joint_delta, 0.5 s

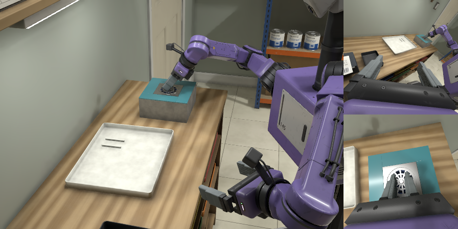R joints 132 102 70 133 31 112 17, 434 -446 106, 51 -27 -81, -45 -89 2, 24. L joints 154 4 -46 88 128 -139 121, 497 349 273, 31 -88 -37, -92 -38 13, 94. Torso joints 569. Base. Camera 749 937 793, -20 -84 -50, -97 23 0

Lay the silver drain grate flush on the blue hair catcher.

R516479535489507555467526 B500500500
